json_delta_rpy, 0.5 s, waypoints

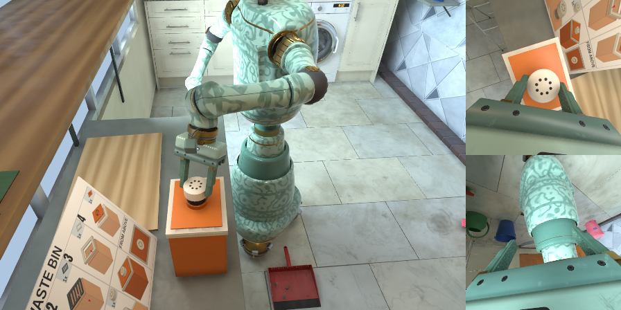R 188 -255 689, -33 55 -77, -87 -50 1, 110. L 513 614 1107, 25 23 -94, 68 -73 0, 59. Base. Camera 638 1172 1672, -28 -72 -64, -93 36 1

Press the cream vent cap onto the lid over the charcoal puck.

{"right": {"position": {"x": -0.2, "y": -0.1, "z": 0.2}, "rotation": {"roll": 0.4, "pitch": -0.2, "yaw": 0.2}}, "left": {"position": {"x": 7.6, "y": 5.9, "z": -12.5}, "rotation": {"roll": -8.5, "pitch": 8.8, "yaw": -0.6}, "grip": 0.50}}
